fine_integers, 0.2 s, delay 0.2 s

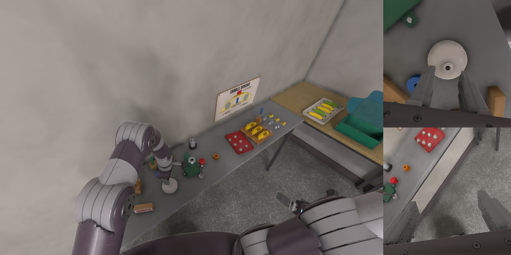R 234 -436 214, 73 1 -69, -26 -92 -28, 94. L 459 58 81, -1 1 -100, -96 29 1, 39. Base. Camera 22 -12 879, 71 -9 -70, -12 -99 0
23379,-43627,21430,-26925,5289,-11562,9400,45919,5808,8137,18608,-25218,-195,3895,0,0,0

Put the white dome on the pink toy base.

23401,-43634,21414,-26929,5285,-11576,9400,45865,5680,4978,18653,-25186,-202,3895,-2,6,-2
